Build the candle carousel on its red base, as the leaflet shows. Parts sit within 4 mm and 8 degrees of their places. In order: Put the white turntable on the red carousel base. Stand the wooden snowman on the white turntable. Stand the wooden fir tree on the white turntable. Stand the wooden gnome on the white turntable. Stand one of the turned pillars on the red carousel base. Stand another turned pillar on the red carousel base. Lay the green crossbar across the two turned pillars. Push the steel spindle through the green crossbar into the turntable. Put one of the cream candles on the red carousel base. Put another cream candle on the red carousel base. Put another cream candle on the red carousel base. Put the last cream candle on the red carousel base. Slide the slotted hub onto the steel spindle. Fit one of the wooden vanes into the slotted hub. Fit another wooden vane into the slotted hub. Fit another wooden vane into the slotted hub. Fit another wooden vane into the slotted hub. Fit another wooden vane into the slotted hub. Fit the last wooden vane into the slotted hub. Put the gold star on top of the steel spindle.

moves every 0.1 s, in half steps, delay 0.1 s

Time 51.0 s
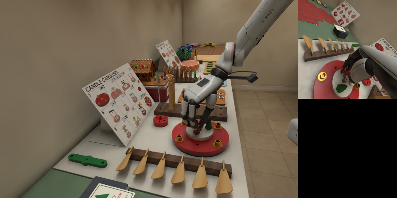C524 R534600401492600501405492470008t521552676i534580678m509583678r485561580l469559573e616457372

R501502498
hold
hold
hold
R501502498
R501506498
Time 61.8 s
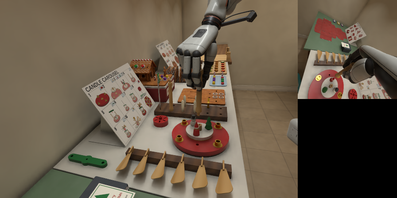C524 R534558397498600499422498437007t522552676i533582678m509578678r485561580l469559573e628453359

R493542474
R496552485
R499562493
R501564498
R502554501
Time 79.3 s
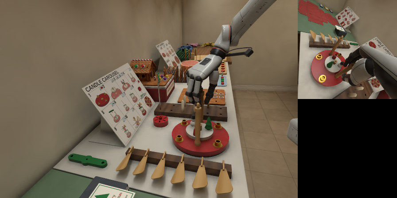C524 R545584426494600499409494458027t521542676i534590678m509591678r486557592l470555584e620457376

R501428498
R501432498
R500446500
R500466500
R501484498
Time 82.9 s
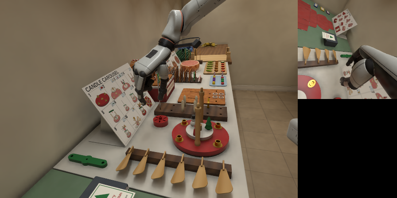C524 R487572408492600506414497449032t521528677i522601678m509561605r486558593l470556584e598464376

R423532475506494505500
R421536474506496505500
R425536476504496504500
R425536476504494506500
R427538477505494507500
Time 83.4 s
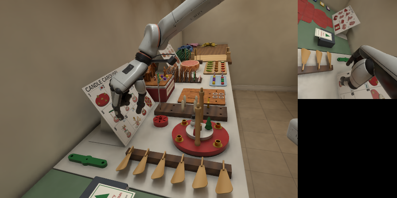C524 R466582401491599510417498445032t521529677i522603678m509561606r486557594l470555585e582475378

R427540477505496507500
R425544476506496505500
R420548476506496505500
R419550475504496506500
R417550474504496506500
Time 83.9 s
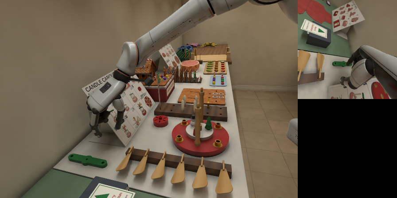C524 R444595394488598513419498441032t521529677i522603678m509561606r486557594l470555585e566491377

R419548475504496506500
R432540479
R444534483
R461522489502500505500
R475514492
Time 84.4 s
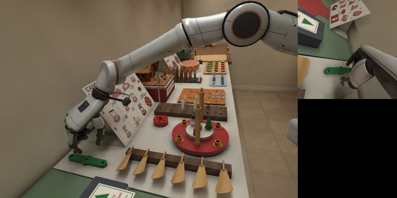C524 R426605388487598515420498439032t521529677i522603678m509561606r486557594l470555585e554512376

R484506496
R491504500
hold
R500500500
hold
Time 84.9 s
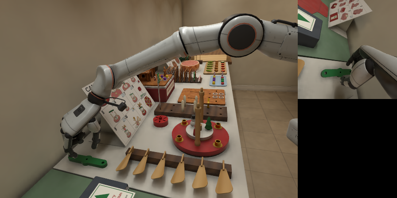C524 R424607387485598515420497439032t521529677i522603678m509561606r486557594l470555585e553516375

hold
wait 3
R503496499
hold
hold
hold
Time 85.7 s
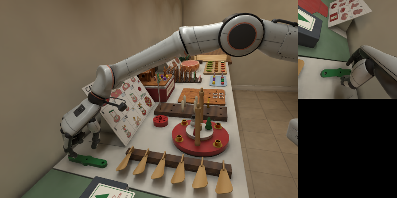C524 R424607387485598515420497439032t521529677i522603678m509561606r486557594l470555585e553515375

R502506501
R503516504
R503526504
R502532501
R501532498
R500528500500500500500
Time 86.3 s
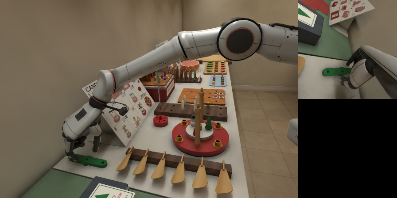C524 R424613388485598515420497439032t521529677i522603678m509561606r486557594l470555585e552520376

R502518501
R503514499
R503504499
hold
hold
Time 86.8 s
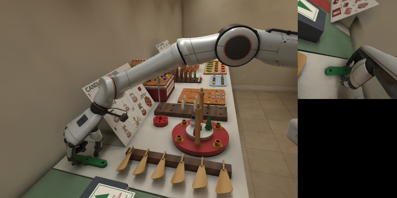C524 R424617388485598515420498439032t521529677i522603678m509561606r486557594l470555585e551522376

Rt501503500i500498500
Rt500505500i499495500
hold
Rt500505500i500495500
Rt500505500i500494500
Rt501505500
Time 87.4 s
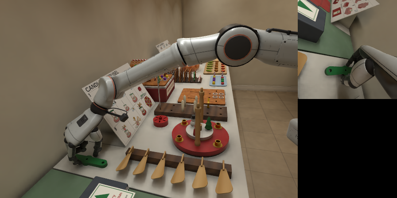C524 R424617388486598515420498439025t520533677i521597678m509561606r486557594l470555585e551522376

Rt501505500i500494500
Rt501506500i500501500
Rt501504499i500496499r500500499
Rt501509498i501491498m500500497r500500497l500500497
Rt502514496i502485496m500499495r500500496l501500496
Rt502516496i502485496r500500496
Rt502517496i502485496m500500495r500500496l501501496
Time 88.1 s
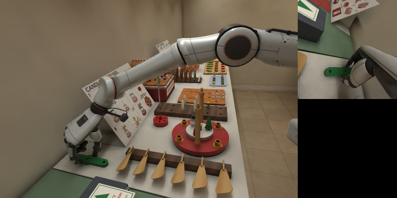C524 R424617388485598515420498439020t520535676i522593678m509561602r486557591l470556582e551522376

Rm500500495r500500496
Rr500500496l501501496
Rm500500496r500501496l500501497
Rm500500496r499501496l500501497
Rm500500496r499501496l500501497
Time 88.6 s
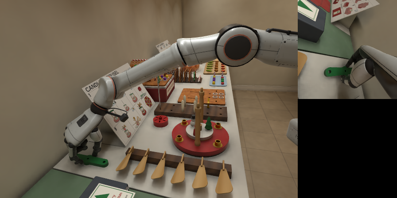C524 R424617388485598515420498439020t520536676i522592678m510561596r486558585l470557576e551522376

R503492499m500500496r499501496l500501497
R504478497
R508460497t502514497i502488497m499501498r500502498l500501498
R517448497500502500500t502512498i502489498m499502498
R530444497498506499500t502508499i501494499r500502499l500501499
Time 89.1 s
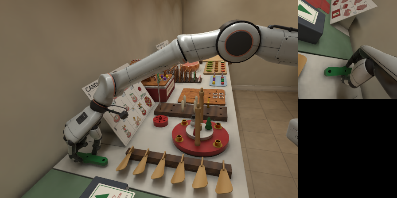C524 R425612388485598515420497440020t521536676i522593678m509562590r486559580l469559573e553515376

R546440494498512499500t501508499i500493499m500502499
R561440490500518500500t501509498i501490497
R572444487501522498500t500511498i501488497
R580450487501528498500t501513497i502487496
R585456487499534497500t501515497i502486497
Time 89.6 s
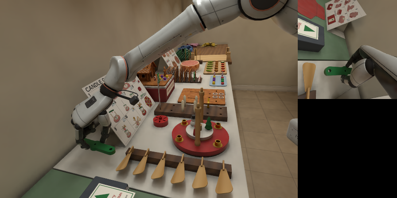C524 R439597386487598517412496453022t521536677i521593678m509564589r486561580l469560572e567486371

R582462487500536496500t501516496i502485496
R577468489502536496500
R564476492502530496500
R555480494502524496500t501515497
R549482495502522496500
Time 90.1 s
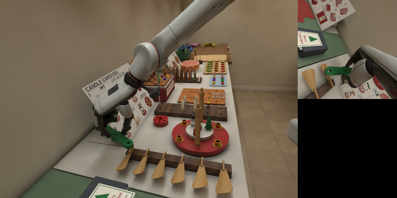C524 R460588384492598519402496483021t521536676i521593678m509564589r486561580l469560572e584470364

R547482499502522496500
R546482503502522496500
R544480502502520496500
R546480503501522498500
R551478505501526498500
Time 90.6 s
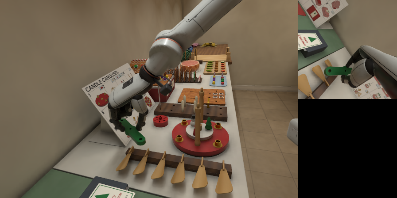C524 R472584384497598520400496501021t521536677i521593678m509564589r486561580l469560572e592464360

R556476508502528496500
R563472509502530496500
R570470512501534498500
R574468517503538499500
R574468521504538497500
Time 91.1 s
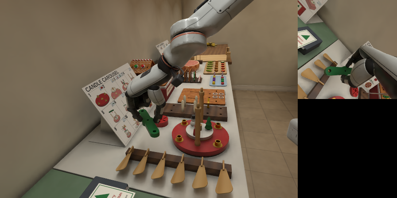C524 R490576387503598520405497531021t521536677i521593678m509564589r486561580l469560572e609457356

R574468526502538496500
R572468529500536496500t500515497i503484496
R573468532502538496500
R576468536502538496500
R579468539502534496500
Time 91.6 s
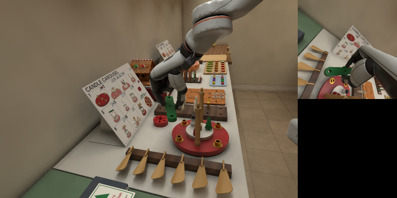C524 R511568394510598518422497563021t520536677i522593678m509564589r486561580l469560572e625453354

R580468542502530496500
R576472540502524496500
R568480534500516496500
R559486529500510496500
R549494527501506498500
